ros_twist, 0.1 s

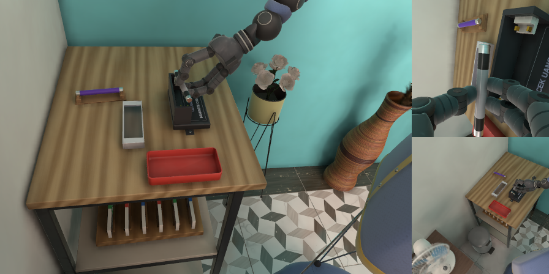R 705 17 121, 50 63 -59, -36 -47 -80, 9, tips 0 -15 174, 15 16 177, -15 16 177. Base. Camera 297 619 616, 34 -64 -69, -83 -55 10

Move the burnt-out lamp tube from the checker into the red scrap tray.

twist: {linear: {x: -0.077, y: 0.110, z: 0.022}, angular: {x: -0.50, y: 0.34, z: 0.84}}
gripper: {position: 0.000}
thumb: {thumb_x: 0.000, thumb_y: 0.000, thumb_z: 0.000}
index: {index_x: 0.000, index_y: 0.000, index_z: 0.000}
middle: {middle_x: 0.000, middle_y: 0.000, middle_z: 0.000}
cmd_vel: {linear: {x: 0.000, y: 0.000}, angular: {z: 0.00}}
